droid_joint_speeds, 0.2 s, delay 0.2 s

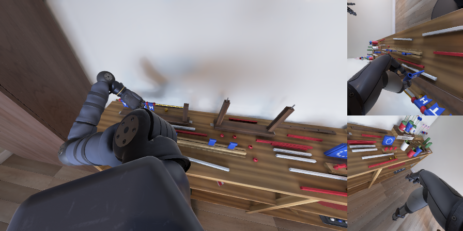R joints 72 48 -49 121 -121 102 -124, 511 -201 1177, 0 0 -100, 100 0 0, 96, tips 15 -12 123, 21 106 124, 4 106 125, -13 107 122, -28 104 102. L joints -56 23 94 105 104 -105 -124, 70 594 1040, 43 34 -84, -39 91 16, 4, tips 15 -32 125, 16 -59 126, 7 -44 65, -10 -42 58, -22 -41 53. Torso joints 775. Base. Head 70 46. Camera 77 76 1487, 24 65 -72, 94 -34 0

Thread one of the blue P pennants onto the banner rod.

[0.00, 0.00, 0.00, 0.00, 0.00, 0.00, 0.00, 0.00, 0.000, 0.000, 0.000, 0.000, 0.000, 0.000, 0.000, 0.000, 0.000, 0.000, 0.000, 0.000, 0.000, 0.000, 0.000, 0.00, -0.01, 0.38, -0.21, -0.29, 0.28, 0.67, 1.00, 0.000, 0.000, 0.000, 0.000, 0.000, 0.000, 0.000, 0.000, 0.000, 0.000, 0.000, 0.000, 0.000, 0.000, 0.000, 0.001, 0.000, 0.000, 0.00, 0.00, 0.00]
